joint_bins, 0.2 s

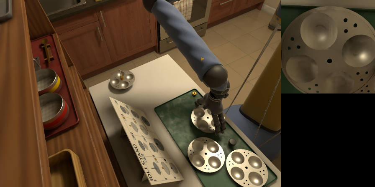R joints 66 40 -104 116 -71 -30 88, 523 -167 51, 0 -1 -100, 26 96 -1, 152, tips 0 -91 174, 15 95 175, -15 95 175. Torso joints 892. Camera 1028 28 912, -33 -52 -79, -76 64 -11

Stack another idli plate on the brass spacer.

129 135 129 128 129 130 120 249 128 128 128 128 128 128 128 128 128 128
